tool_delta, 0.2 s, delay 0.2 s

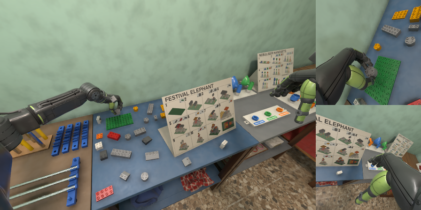R 375 242 286, 0 100 -1, 16 1 99, 96, tips 15 -12 123, 21 106 124, 4 106 125, -13 107 122, -28 104 102. L -237 506 546, 0 100 0, -36 0 -93, 25, tips 15 -27 124, 24 -68 125, 6 -67 125, -10 -43 56, -22 -42 51. Base. Camera 599, 0 65 76, 100 0 0

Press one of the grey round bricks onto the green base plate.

R500500500 L529492514500500478485t501488497i499506499m500505498r500501500l501501500 B500500500
